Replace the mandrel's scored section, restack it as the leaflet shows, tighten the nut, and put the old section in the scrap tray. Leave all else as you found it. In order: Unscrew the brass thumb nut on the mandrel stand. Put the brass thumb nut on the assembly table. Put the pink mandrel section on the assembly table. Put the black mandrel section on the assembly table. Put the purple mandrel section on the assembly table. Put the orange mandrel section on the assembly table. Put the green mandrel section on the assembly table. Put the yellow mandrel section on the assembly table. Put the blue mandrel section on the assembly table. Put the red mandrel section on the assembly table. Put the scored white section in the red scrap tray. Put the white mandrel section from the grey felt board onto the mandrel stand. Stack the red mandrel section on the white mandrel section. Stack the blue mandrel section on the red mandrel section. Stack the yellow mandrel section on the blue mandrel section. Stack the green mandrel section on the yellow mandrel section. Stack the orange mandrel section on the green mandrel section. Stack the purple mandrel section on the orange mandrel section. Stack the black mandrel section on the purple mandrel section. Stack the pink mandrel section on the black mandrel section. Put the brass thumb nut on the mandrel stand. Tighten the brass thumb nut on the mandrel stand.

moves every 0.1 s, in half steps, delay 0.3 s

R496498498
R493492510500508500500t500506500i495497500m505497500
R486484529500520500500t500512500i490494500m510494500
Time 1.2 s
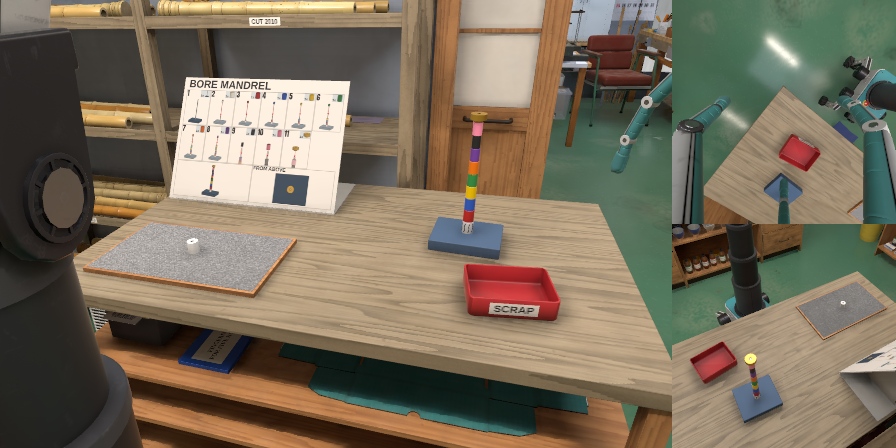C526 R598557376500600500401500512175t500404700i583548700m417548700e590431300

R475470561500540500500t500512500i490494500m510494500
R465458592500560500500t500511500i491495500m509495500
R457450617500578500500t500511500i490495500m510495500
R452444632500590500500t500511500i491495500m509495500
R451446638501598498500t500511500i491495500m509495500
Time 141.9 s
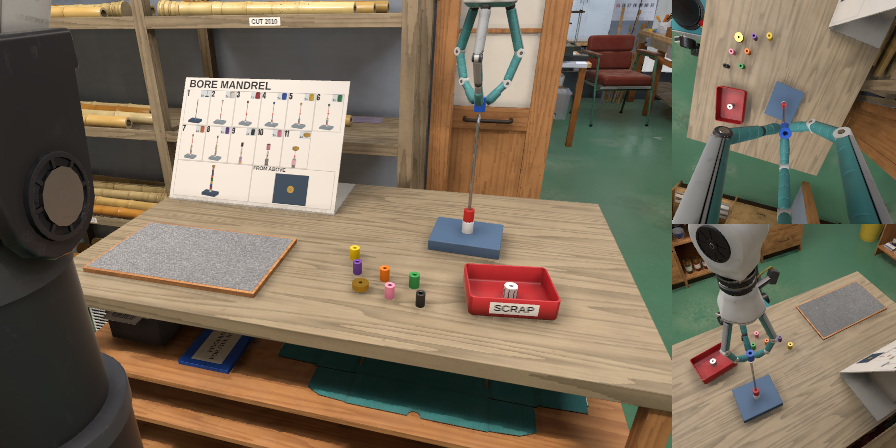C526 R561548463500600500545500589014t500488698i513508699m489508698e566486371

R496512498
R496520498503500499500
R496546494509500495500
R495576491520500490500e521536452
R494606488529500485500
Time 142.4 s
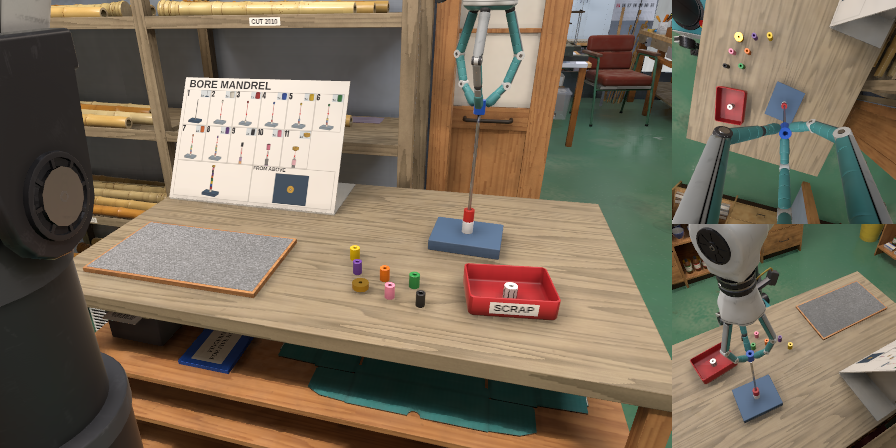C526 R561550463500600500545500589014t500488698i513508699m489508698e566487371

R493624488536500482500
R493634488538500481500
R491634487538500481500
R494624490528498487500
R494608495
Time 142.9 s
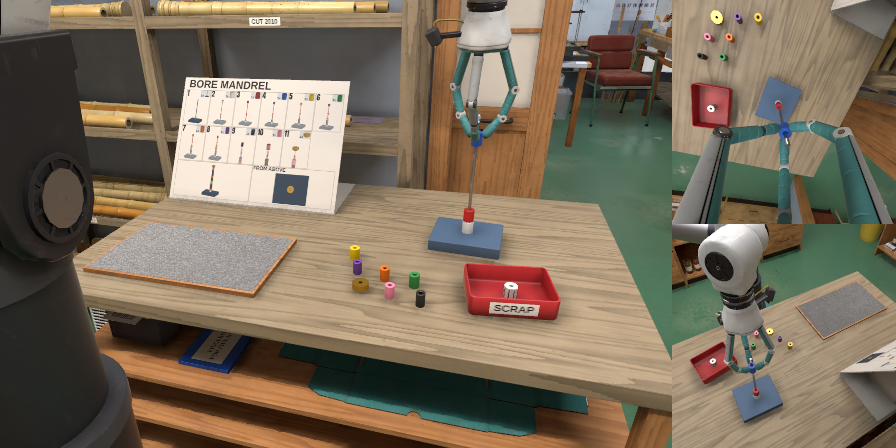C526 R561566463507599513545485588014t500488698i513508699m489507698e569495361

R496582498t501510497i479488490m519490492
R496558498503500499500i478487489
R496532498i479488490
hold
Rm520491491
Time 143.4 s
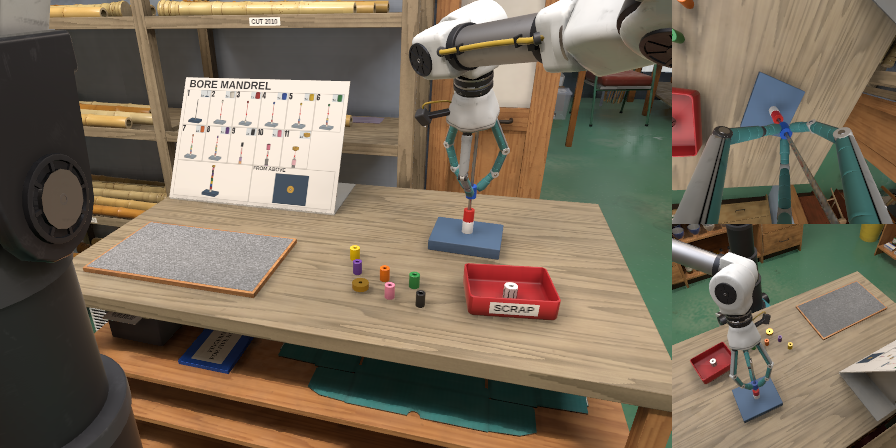C526 R561590462515594530543466584014t500489698i513509699m488508699e568506352

hold
hold
hold
R498500499502504501500t500504499i489493496m510495496e501496503
R498500499502508501500t500499500i499500500m500499500
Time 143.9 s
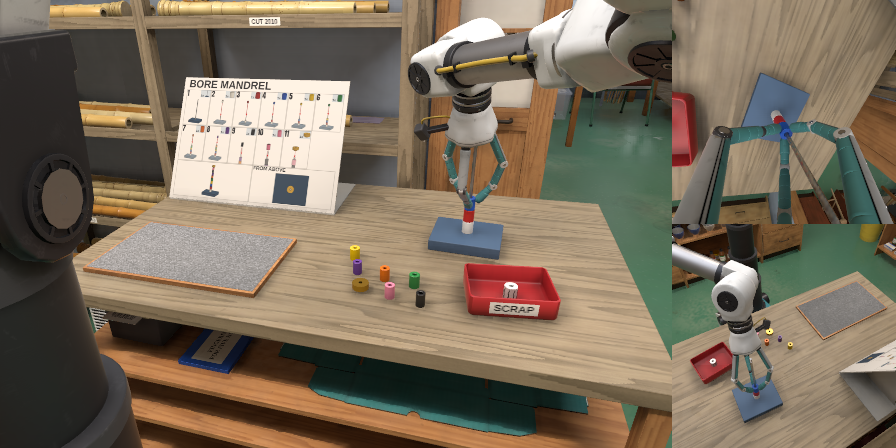C526 R561595462515594530543466584014t500489698i513509699m488508699e566508351

R498500499502508501500i501500500m499500500
R496496498t500499500i501501500m499501500
R494476490500498500500t500498500i501501500m499501500
R487454476499494497500t500497500i502501500m498501500
R472452444499492497500t500490501i507503500m492504500
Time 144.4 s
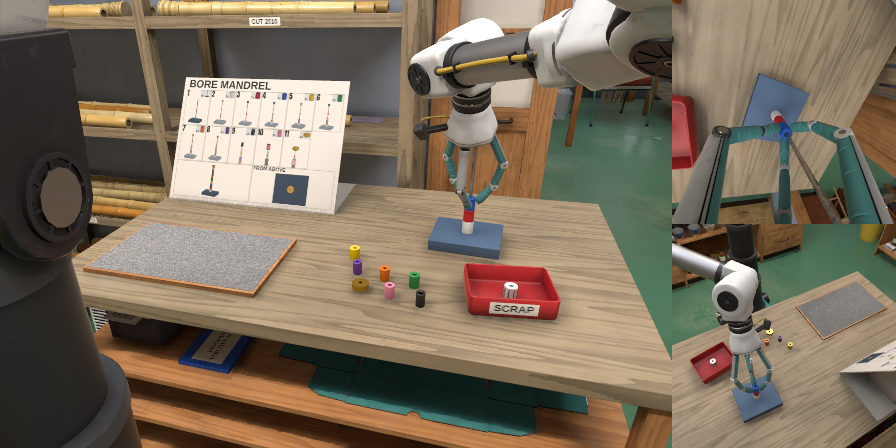C526 R561595462516594531545466582018t500487698i514510700m487509699e566507352

R451464412t500488501i509504500m491504500
R432480392497498501500t500491501i507502500
R417492396494500504500t500495501i503501500
R394510429482500509500e495512497
R374528470473500514500e459530549
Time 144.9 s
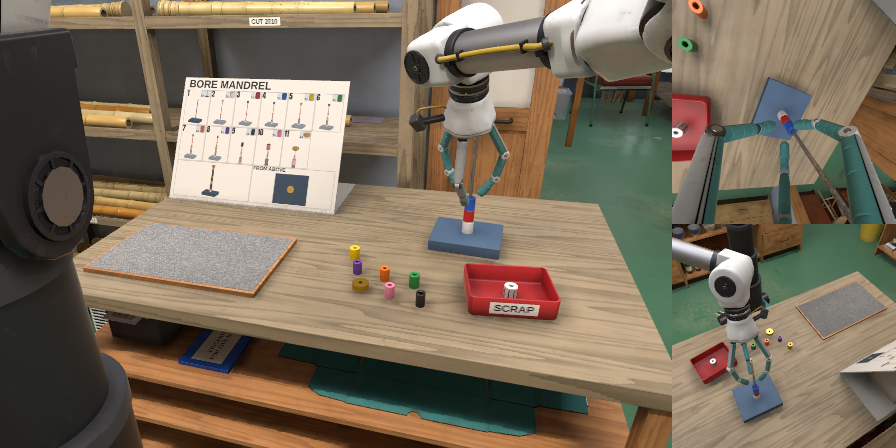C526 R557589455516594531543465584036t500477698i521513700m479513699e571505346

R359542512464500518500e425542595
R353550533462500519500e400546614
R358556540465500517500e392542612
R369558537472500513500
R392556530482500509500
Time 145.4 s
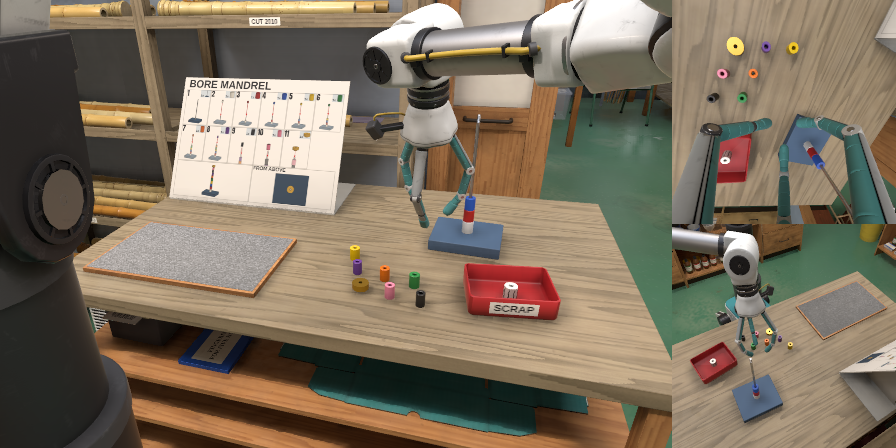C526 R535592442509598519545479587043t500472699i524514700m476514699e568509346

R416548522491500505500
R450534511
R476516504
hold
hold
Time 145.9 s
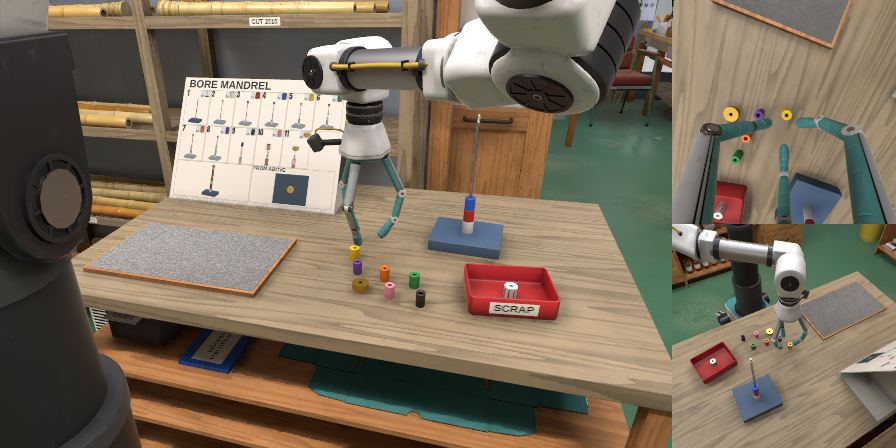C526 R509604448500600500546500589043t500472699i524514700m476514699e547517365

hold
hold
hold
hold
hold
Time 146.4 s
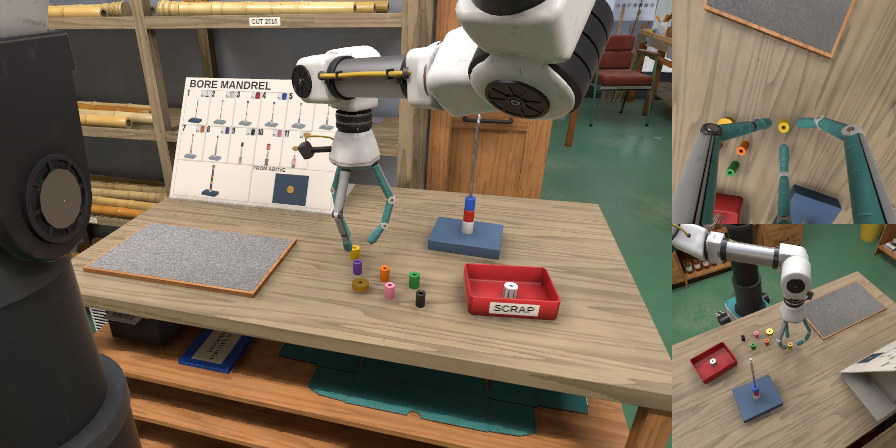C526 R507607449500600500545500589043t500472699i524514700m476514699e545518366

R498508499t500505500i495497500m504497500
R496520498t500511500i490494500m509495500
R496526498t500512500i489494500m510494500
R496522498t500502500i499499500m501499500
R497514496t500505498i493496497m507496498
Rt500503500i497498500m502499500
Rm503498501
Rt500501499i497498499m503498499
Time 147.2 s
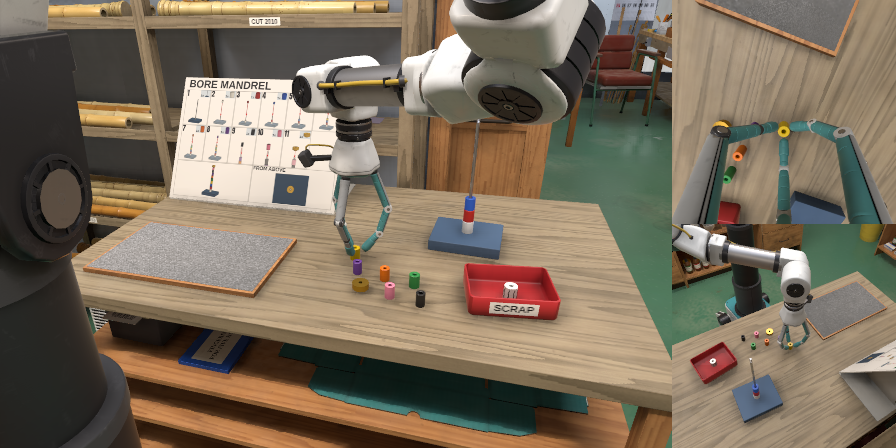C526 R507611449500600500545500589023t500482699i515509700m484509699e543519366

Rt500508497i489493495m512493495
R498498499t500514494i482489491m519489491
R498492499i482490492
R498482499t500514495m517490493
R500454500i484489493
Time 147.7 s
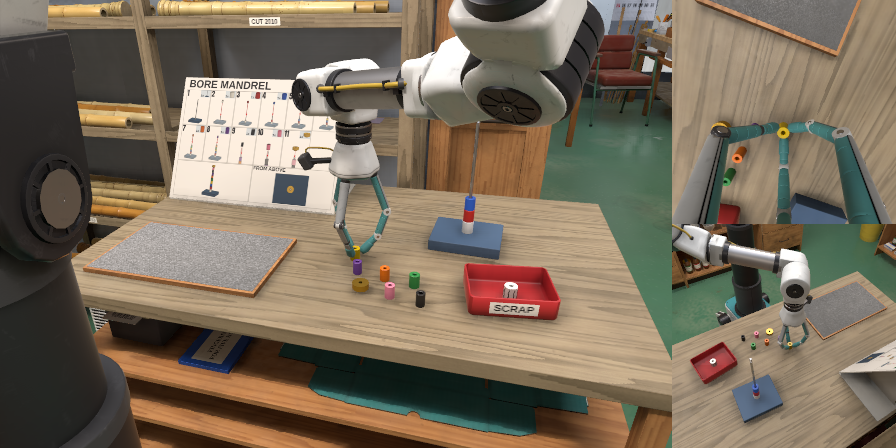C526 R506612448500600500545500589015t500486699i511507699m488507698e543519366

R506422501
R528388507e544458506
R552368512e556444507
R575358519
R587358522
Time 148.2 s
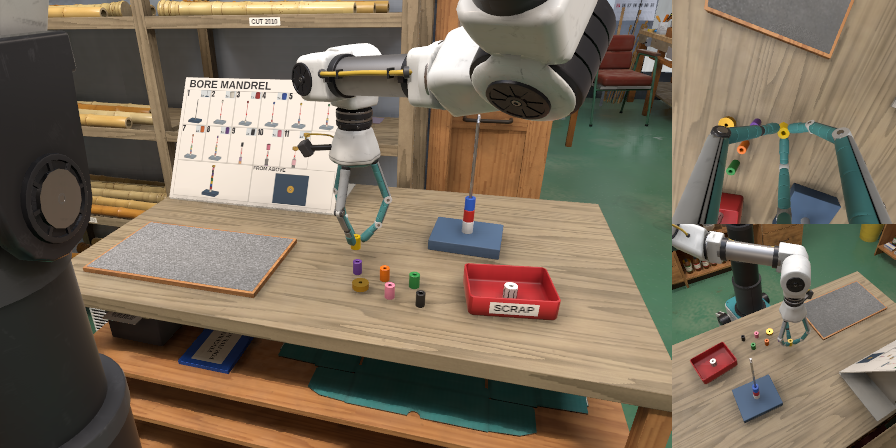C526 R507604449500600500545499589014t500486698i511507698m489507698e545518366

R593360523
R595358524
R595360524
R595360524
R597366525
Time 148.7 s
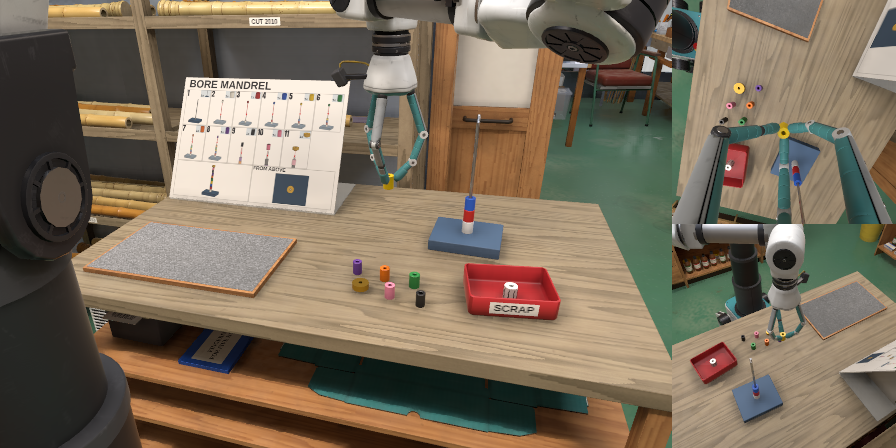C526 R524576453500600501545499589014t500486698i511507698m489507698e556506367

R601376525
R609408526t500513496i484488493m516489493e521438517
R613444528e515448516
R598486523
R569514518
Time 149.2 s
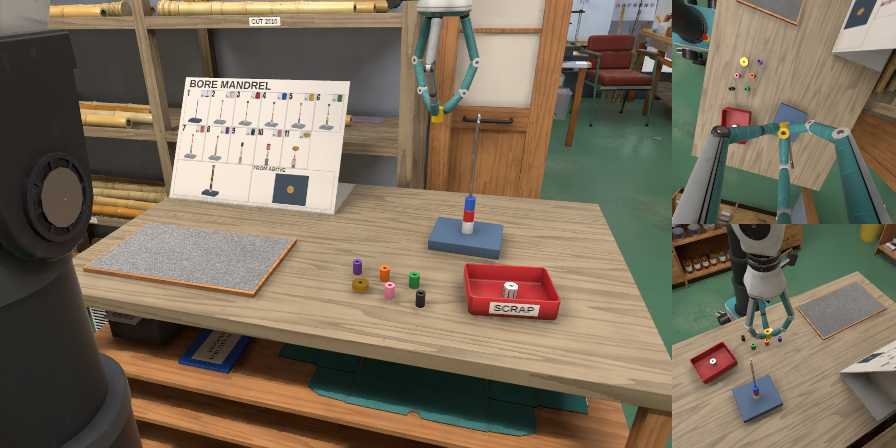C526 R544549459500600500545500589014t500486698i511507698m489507698e564492369

R537522507
R514512502
hold
hold
hold
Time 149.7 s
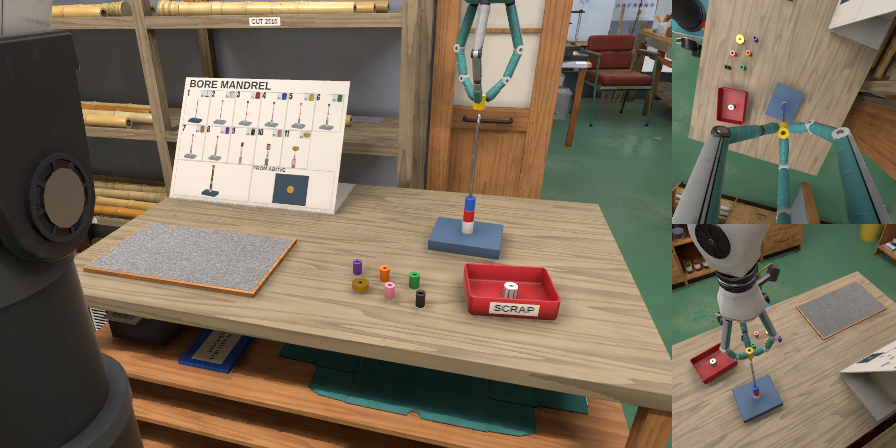C526 R561547463500600500545500589014t500486698i511507698m488507698e566486371

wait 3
R495498497
hold
Ri485487492m516488493
hold
hold
R496498498
R496500500
